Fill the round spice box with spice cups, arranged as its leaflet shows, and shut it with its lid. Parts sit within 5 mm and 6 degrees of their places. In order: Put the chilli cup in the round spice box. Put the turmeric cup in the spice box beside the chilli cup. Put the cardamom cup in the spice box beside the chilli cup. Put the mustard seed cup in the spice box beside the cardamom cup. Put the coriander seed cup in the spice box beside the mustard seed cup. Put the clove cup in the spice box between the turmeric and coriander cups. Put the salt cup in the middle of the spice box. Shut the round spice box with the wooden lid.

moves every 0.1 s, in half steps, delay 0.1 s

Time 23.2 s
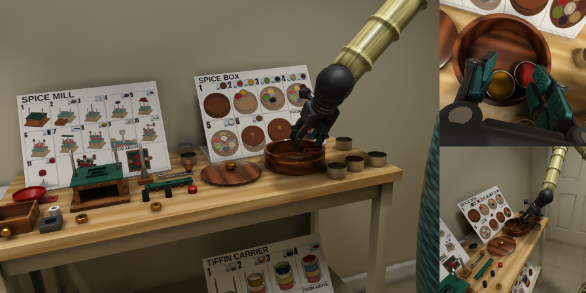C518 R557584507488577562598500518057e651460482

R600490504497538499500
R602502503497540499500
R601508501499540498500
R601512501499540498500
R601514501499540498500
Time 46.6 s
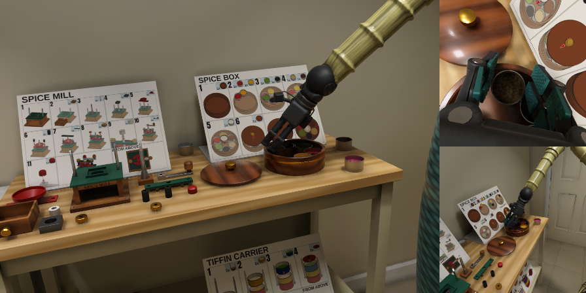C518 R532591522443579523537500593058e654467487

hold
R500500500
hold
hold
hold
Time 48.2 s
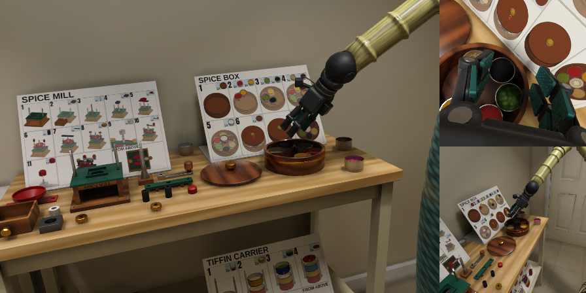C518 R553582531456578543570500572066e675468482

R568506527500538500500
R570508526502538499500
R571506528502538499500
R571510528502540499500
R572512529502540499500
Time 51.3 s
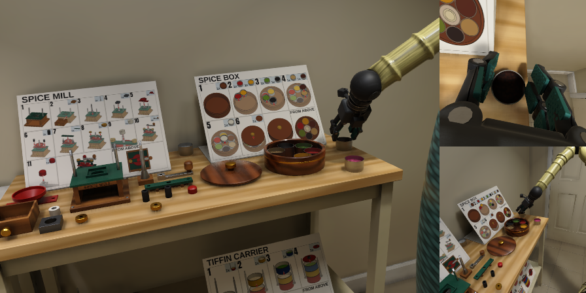C518 R595595547497577564600500504053e692481483

R495466496500504500500
R475442483500514500500
R452430467499522498500
R429434453499528498500
R416446445499530498500
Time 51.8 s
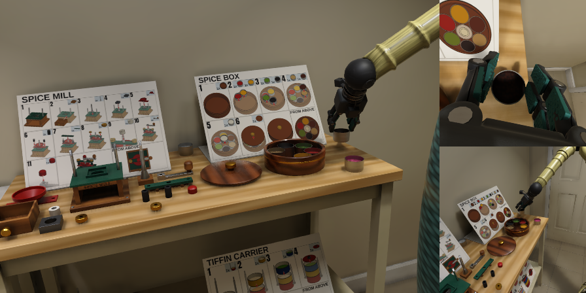C518 R591585544502577564600501496053e686473481

R412460443500532500500
R408472440498534501500
R406482437498534501500
R406488437500532500500
R406496437500532500500
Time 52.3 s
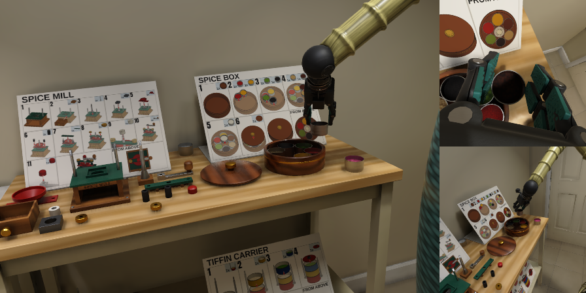C518 R568575529521577560594501466053e653460481

R405504438499530498500
R410514442497528499500
R424520449498524501500
R447520463501518502500
R467514476500510500500
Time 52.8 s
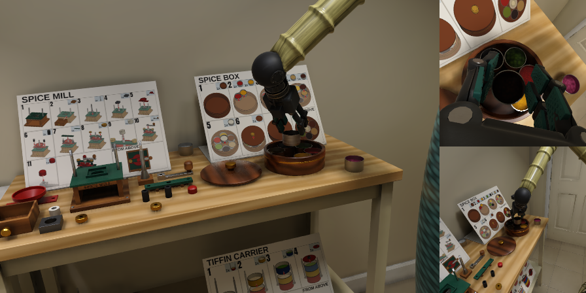C518 R544577513537577552582500442053e618458479

R483508489
hold
hold
hold
R499504498
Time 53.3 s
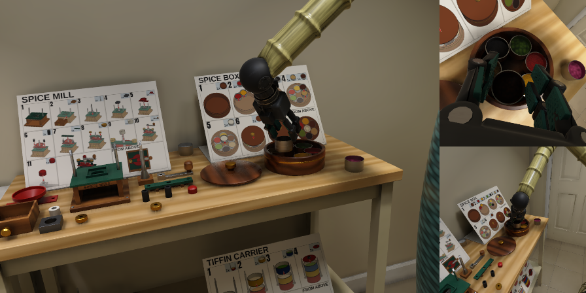C518 R540579510539577550579500439053e612459479

R498510497
R501518497
R502522499
R500526500
R499528498
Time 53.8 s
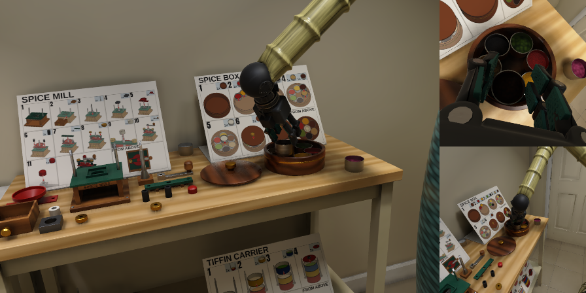C518 R540582510539577550579500439053e610460480

R499526498
R499524498
R498520501
R498516501500500500510
R499510498500500500504
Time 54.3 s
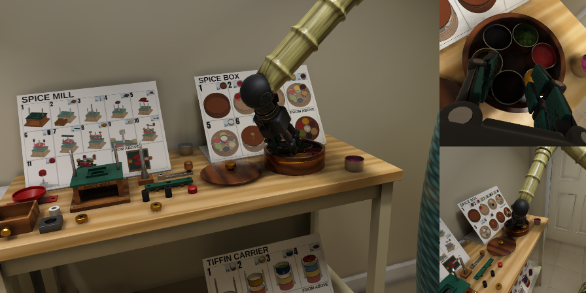C518 R539589510539577550579500439053e607463482

hold
hold
hold
hold
hold
R498484501
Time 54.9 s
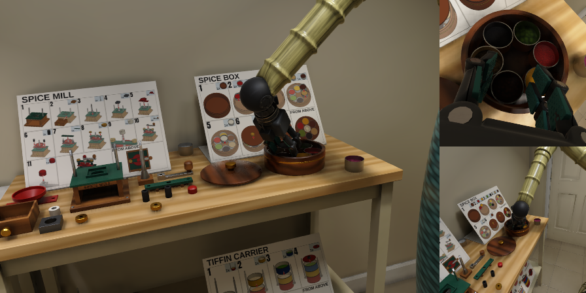C518 R539590509539577550579500439057e606464482

R491470501500498500500
R466464506501488502500
R437466510503478501510
R414476515502470499500
R406486516502466499500
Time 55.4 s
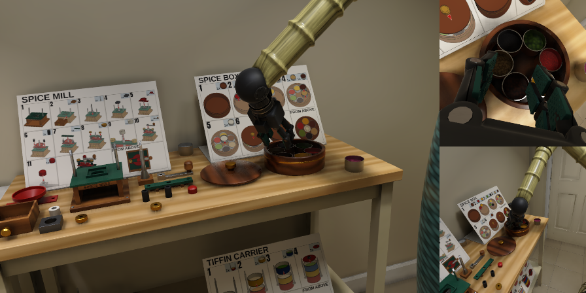C518 R532584511534577554584501446057e605462480

R405492519504462499500
R407494518504462499500
R409498514503462501500
R409498514503462501500
R408498517504462502500
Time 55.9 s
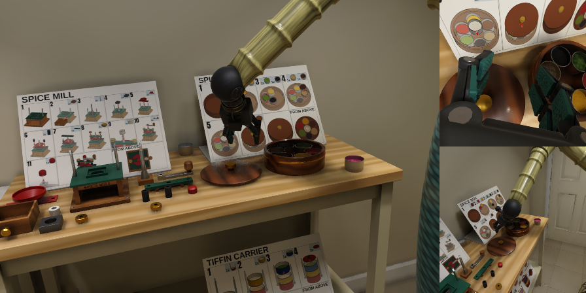C518 R507582515516576563597500476067e594465478

R408498517504462502500
R407500522503462501500
R406500528503462501500
R408504541504464502500
R416506557504466502500
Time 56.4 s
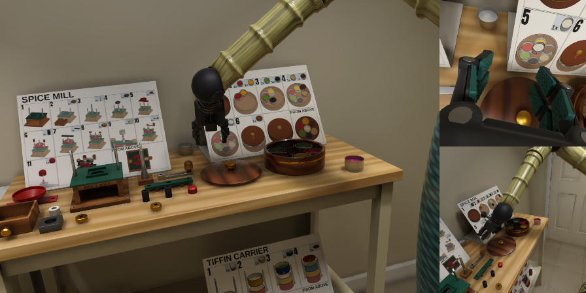C518 R483581520494574567600500509067e586471479

R431510576503478501500
R445512588
R459514594
R469514595
R479512588
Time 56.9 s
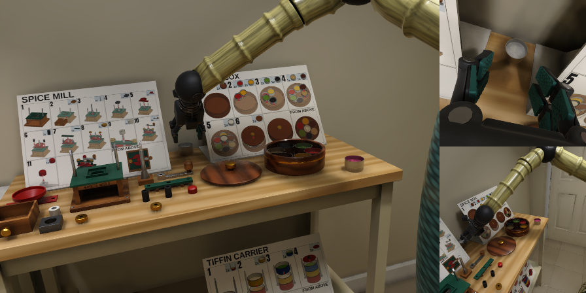C518 R464585543484574566597499525067e578487486

R485510576
R489508560
R490506547
R495506532
R497502521
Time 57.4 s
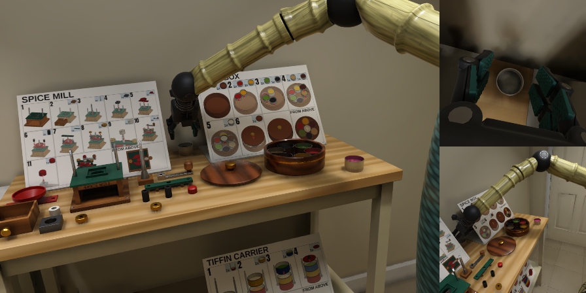C518 R460587559483574566597500525067e575495489

hold
hold
hold
hold
R501514502
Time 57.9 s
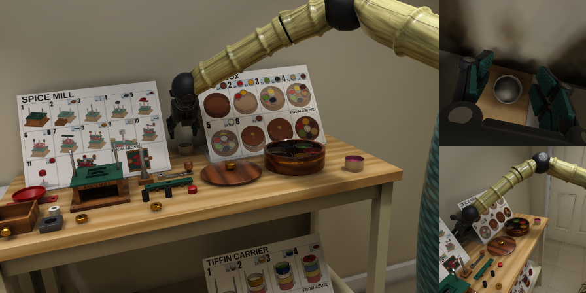C518 R459587561483573566597500525067e575497489

R504526502
R504534502
R502528503
R501520502
R502512499
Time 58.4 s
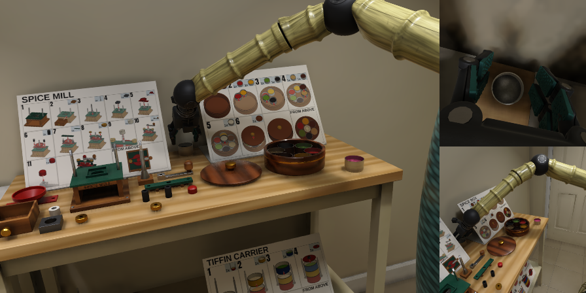C518 R460594562483573566597500525067e574500490

R501506497
hold
hold
R500500500500500500483
hold
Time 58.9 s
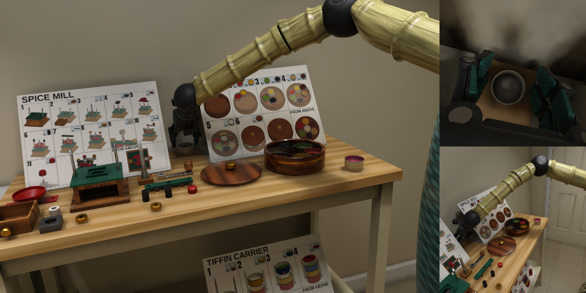C518 R460595562483573566597500525067e574501490

hold
hold
hold
R500498500500500500494
hold
hold
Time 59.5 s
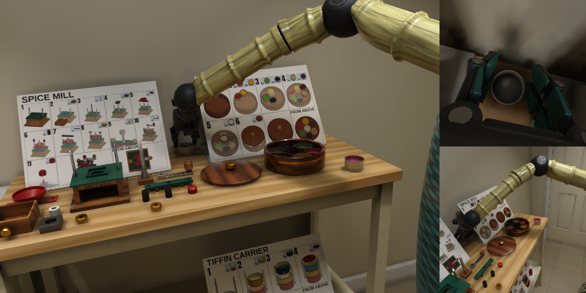C518 R460595562483573566597500525053e574501490

R499490496
R501482487
R504472469
R505468449
R508464425
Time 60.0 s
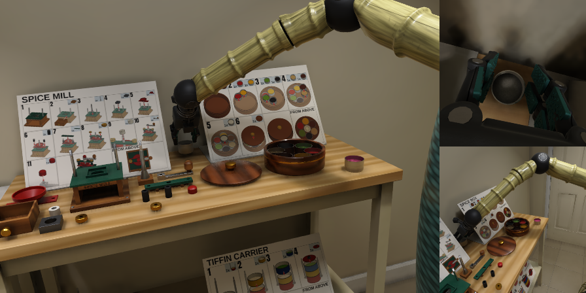C518 R461591558483573566597500525053e575497490

R515464409
R523466399
R531470398
R550472405
R569474419e552434481
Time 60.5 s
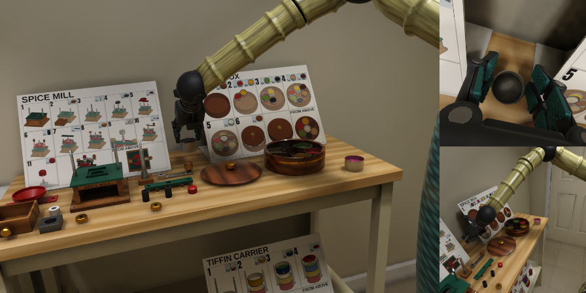C518 R469582531482573567597500525053e583478483

R590476444
R602478462
R608480479
R608482487499500498500
R610486490
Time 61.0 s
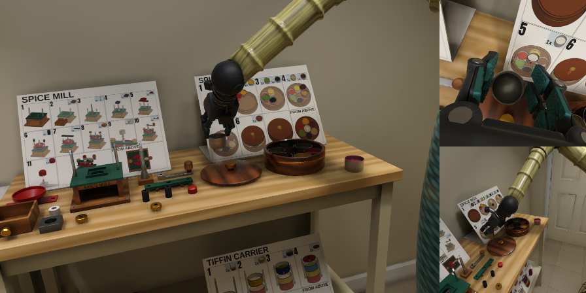C518 R495576521482573566597500526053e605465482

R613488493
R615492497
R615498497
R615504497
R612508496
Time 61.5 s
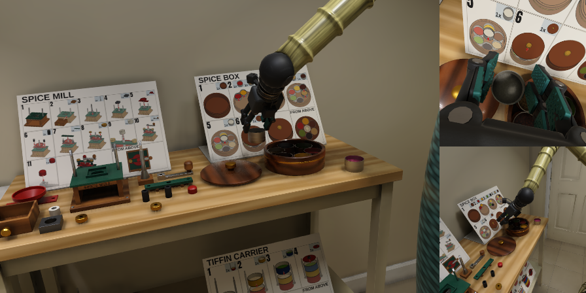C518 R525574520482573566597500526053e633460483

R606514498
R596518497500500500500
R570518497
R542514499
R518508498
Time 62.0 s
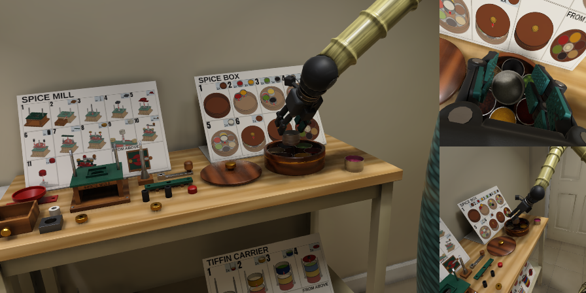C518 R546578520481573566596501526053e652463484

hold
hold
hold
R500506500
R501514502
R501520502
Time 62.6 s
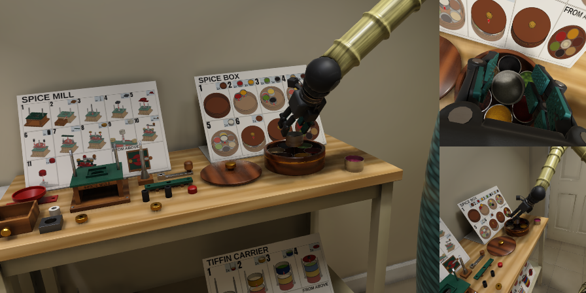C518 R548579519482573566597500526053e653464485

R498522501
R499526498
R499528498e485508510
R499526498
R499522498
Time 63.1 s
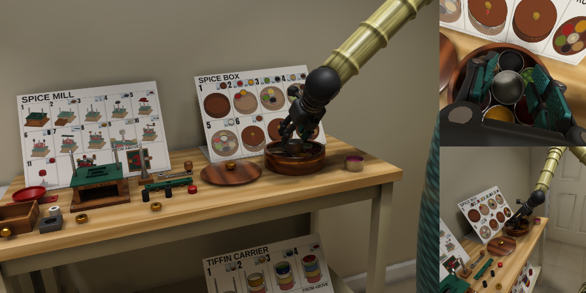C518 R548586520482573566597500526053e650467488

R499520498
R500516500500500500510
R500510500500500500503
hold
hold
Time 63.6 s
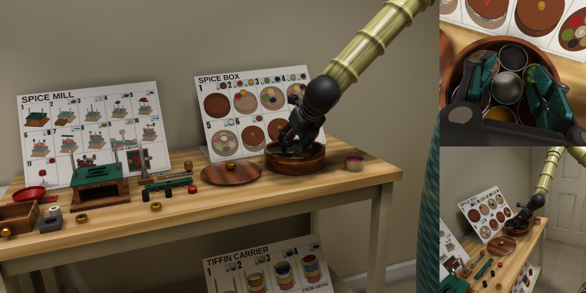C518 R548591520482573566597500526057e648469489

hold
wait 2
R499486498
R494472499
R473462491497498499500
R445464486497496499493
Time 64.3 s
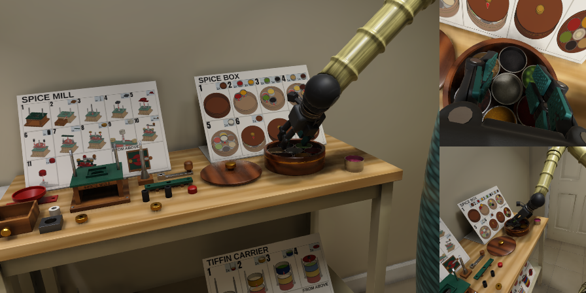C518 R547587520482573566597500526056e648466487

R419476482499494498500
R405490479499492498500
R400502479497492499500
R400508479497492499500
R401514476497492499500
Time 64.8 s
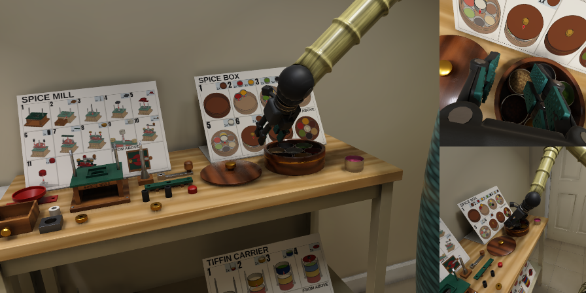C518 R526583515479574564595500531049e632463486

R401518476497492499500
R409520478497492499500
R421518482498492501500
R444514487
R466508491498498501500
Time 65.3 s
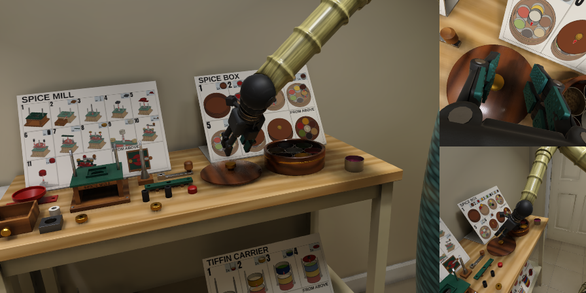C518 R502588509476576560593499538049e609467485

R485502495
R496500498
hold
R501500502
hold
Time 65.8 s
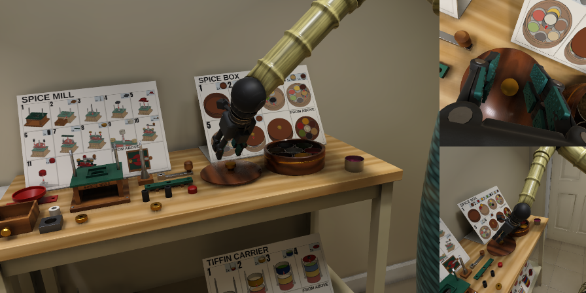C518 R497589508475577559592500538049e604469485

hold
hold
R502498499
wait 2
R500500500
hold
R501508502
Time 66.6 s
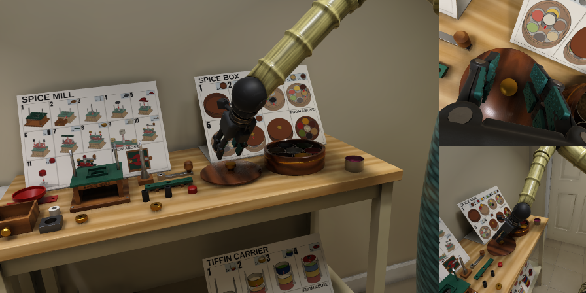C518 R497589508475577559592500538049e605469485

R502522503
R503532505
R502534503
R501528502
R500518500
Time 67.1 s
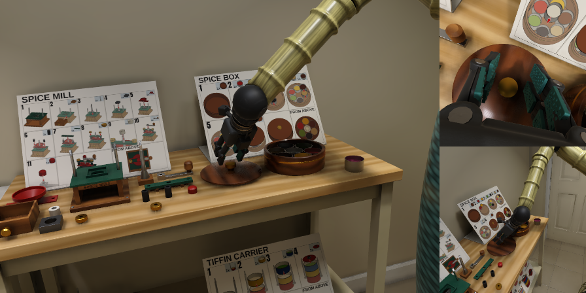C518 R498595509475577559592500538049e603473488

R500508500
hold
hold
R500500500500500500471
hold
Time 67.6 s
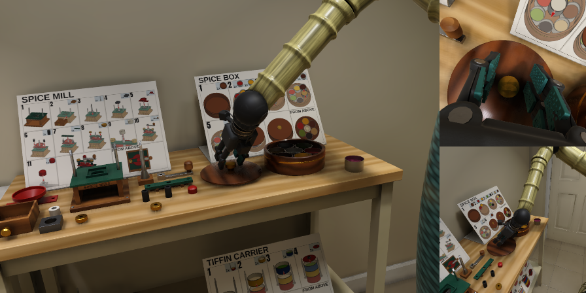C518 R498597509475576559592500538049e602474488

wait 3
R499500498
hold
hold
R499486498
R502468499e511476488
R508436497
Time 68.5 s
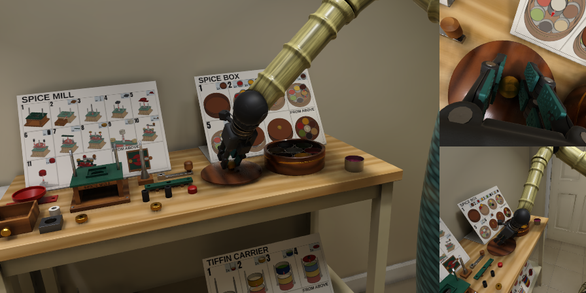C518 R498597509475577559592500538031e603473488

R517414494
R544416490
R573434488
R593456485
R602474484
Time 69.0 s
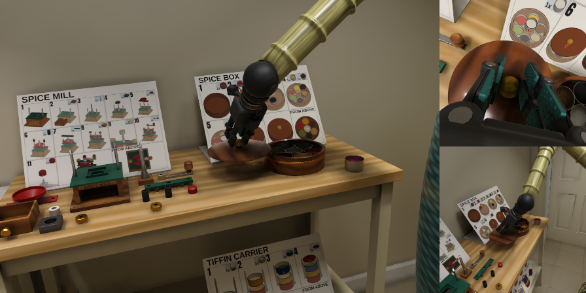C518 R507578507475576559592500539031e618462483

R603490483
R603502483
R596514483
R586522485
R559520488
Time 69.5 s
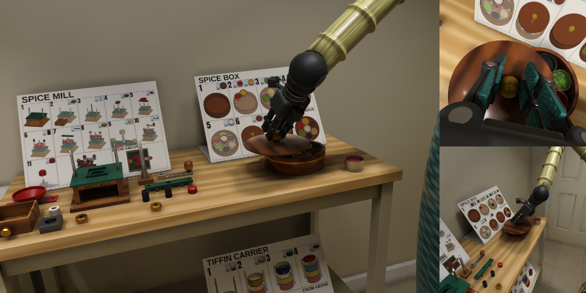C518 R534576503475576559592501539031e643459482

R536516493
R517508496
hold
hold
hold
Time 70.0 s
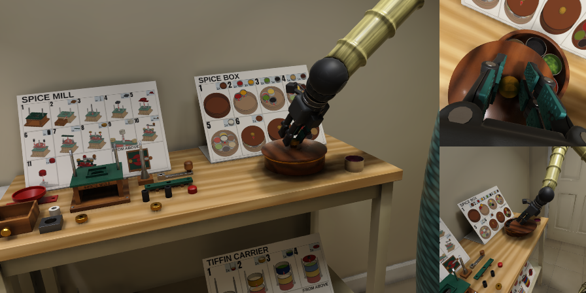C518 R543580502475577559592500538031e651461483

hold
R499498498
R498498497
hold
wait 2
R505498518
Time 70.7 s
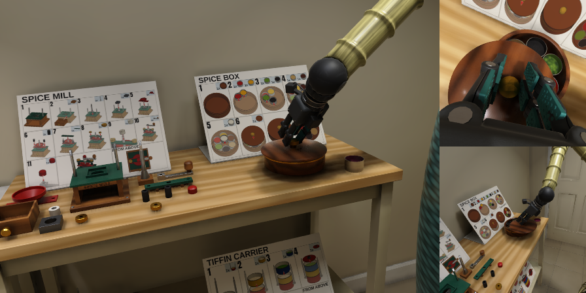C518 R543580502475577559592500538031e651461483

R509500539
R514502562
R518504572
R516504564
R511504546
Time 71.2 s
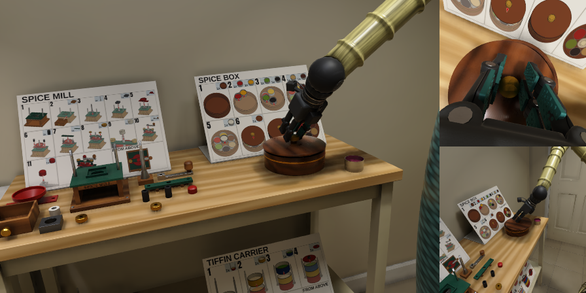C518 R546581516475577559592500538031e656465485

R505506523
R500508507
R499510498
R499510498
R501506497
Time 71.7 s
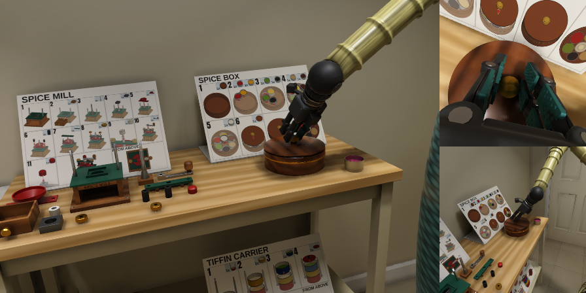C518 R547584520475577559592500538031e658468487

R499504498500500500518
hold
hold
hold
hold
R501484497500500500507
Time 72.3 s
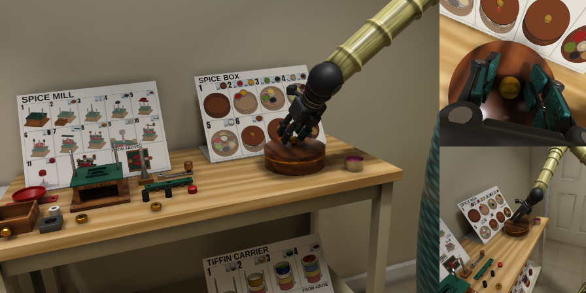C518 R547585520475577559592500538049e658468488

R503468493500500500521e511480481
R507448481e521468470
R511434469500500500517e530464461
R516422459e540458452
R520418451500500500509
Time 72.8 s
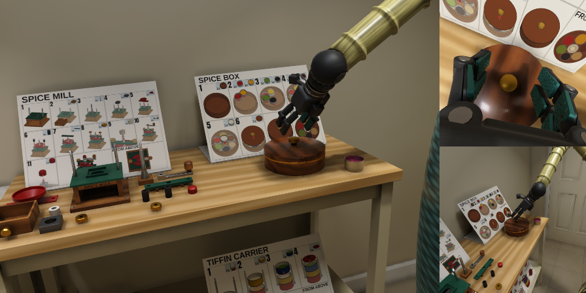C518 R548575517475576559592500538081e662463482

R519424449
R517438453
R512458468
R509476480
R505490492
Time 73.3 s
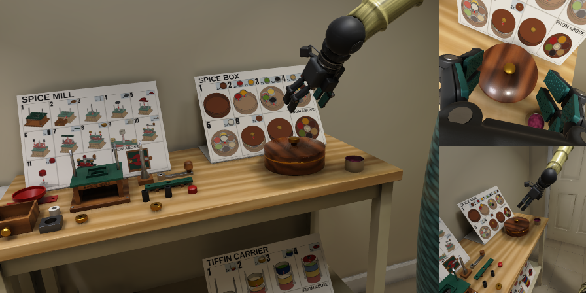C518 R553557505475576559592501539090e673454470

R501496497
hold
hold
hold
hold
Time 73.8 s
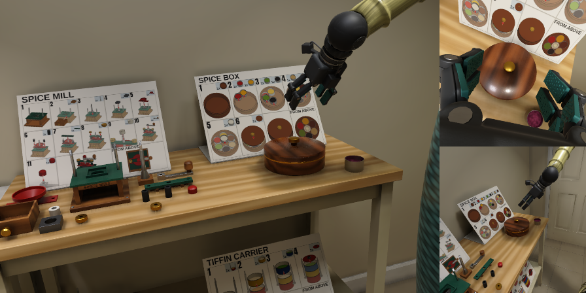C518 R554556504475577559592500538090e674454469

hold
hold
hold
hold
hold
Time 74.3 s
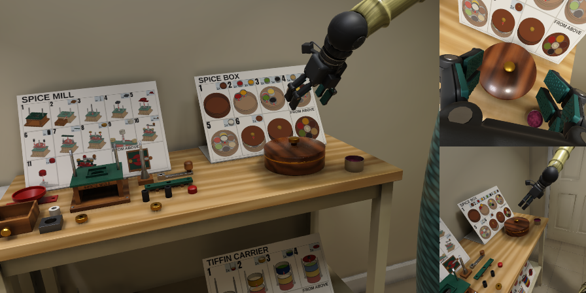C518 R554556504475577559592500538090e674454469

done
